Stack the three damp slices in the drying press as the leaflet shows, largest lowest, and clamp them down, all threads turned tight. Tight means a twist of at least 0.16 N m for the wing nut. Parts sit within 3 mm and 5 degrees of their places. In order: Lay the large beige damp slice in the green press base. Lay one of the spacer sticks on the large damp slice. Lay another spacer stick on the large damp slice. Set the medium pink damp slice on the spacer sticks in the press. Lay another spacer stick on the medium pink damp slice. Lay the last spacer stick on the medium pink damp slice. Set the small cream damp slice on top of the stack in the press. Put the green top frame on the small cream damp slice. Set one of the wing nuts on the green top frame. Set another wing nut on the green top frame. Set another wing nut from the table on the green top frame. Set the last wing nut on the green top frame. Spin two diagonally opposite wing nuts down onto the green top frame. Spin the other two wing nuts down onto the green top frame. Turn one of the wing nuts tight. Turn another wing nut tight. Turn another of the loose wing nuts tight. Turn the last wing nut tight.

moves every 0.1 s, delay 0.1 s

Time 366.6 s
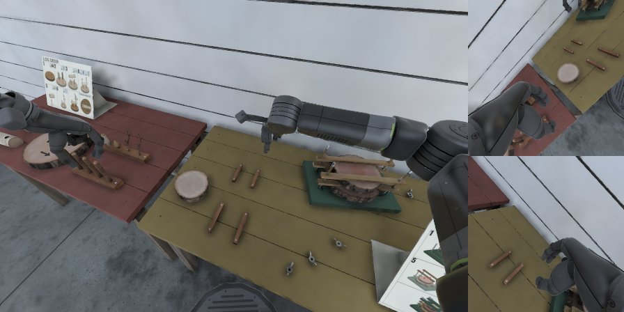C547 R532612363499600500509500600037t515521624i524573625m507573626r490540566l479539560e603560303 L409588323489598482448479417037t515479624i523427625m507428625r490460566l479461560e371545242

hold
hold
hold
hold
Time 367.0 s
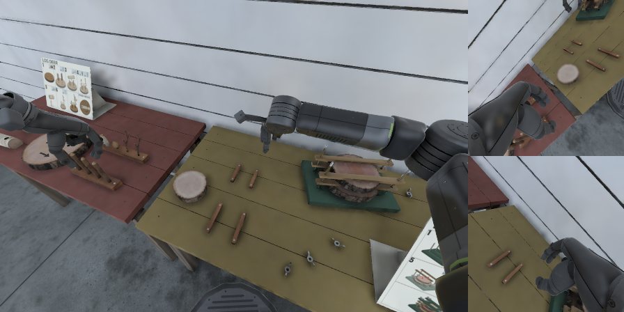C547 R530612363499600500509500600037t515521624i524573625m507573626r490540566l479539560e601560304 L408588323489598482448479417037t515479624i523427625m507428625r490460566l479461560e369546241

hold
hold
R498501498499503501500t500497500i500503500m499503500 L504502501499497500500t500504500i500496500m500496500
R492504498497507501500t500492500i500508500m499509500 L505507504498492501500t500509500i500491500m500491500
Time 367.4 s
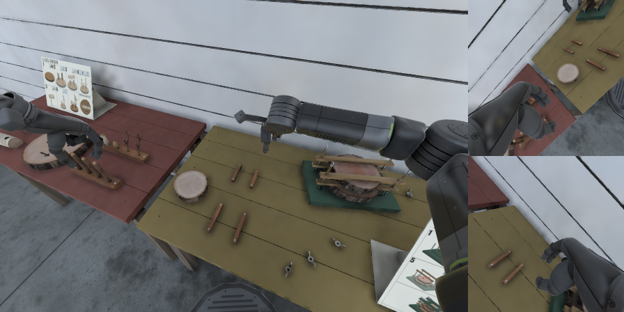C547 R531612363499600501509500600037t515521624i524573625m507573626r490540566l479539560e602560304 L408588323489598482448479417037t515479624i523427625m507428625r490460566l479461560e370546242

R484509497494514502500i500508500m500508500 L508514509496485501500
R479513497491519503500 L512520513494480501500
R474518495489524505500 L516526517493474502500
R471520495488527506500t500499500 L518529519492471502500
